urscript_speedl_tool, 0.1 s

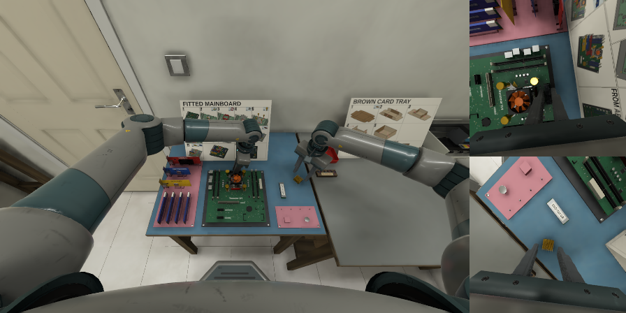R 305 667 416, 0 100 0, -66 0 75, 50. L 4 680 445, -20 98 0, -1 0 100, 18. Base. Head 0 52. Camera 721, 0 79 61, 100 0 0

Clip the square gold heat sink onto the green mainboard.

speedl(in_tool([0.000, 0.000, 0.000, 0.00, 0.00, 0.00]), a=5) # right
rq_move(156) # right
speedl(in_tool([0.023, 0.001, -0.107, 0.00, 0.00, 0.00]), a=5) # left
rq_move(219) # left
set_base([0.000, 0.000, 0.00])
set_head([0.00, 0.00])
